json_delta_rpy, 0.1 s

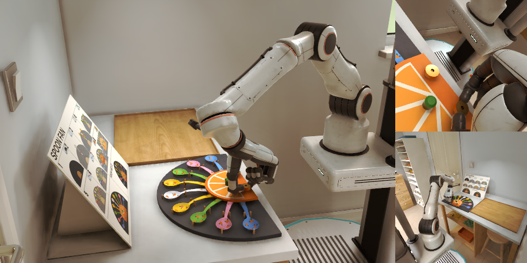R 492 300 28, 2 -2 -100, -86 -50 -1, 8, tips 24 44 154, 26 85 156, 9 62 97, -14 58 86, -30 57 78. Base. Camera 732 1252 627, -10 -91 -39, -99 12 -2

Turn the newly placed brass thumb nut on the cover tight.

{"arm": {"position": {"x": 0.5, "y": 0.9, "z": 0.1}, "rotation": {"roll": 0.0, "pitch": 0.1, "yaw": -7.4}, "grip": 0.00}}
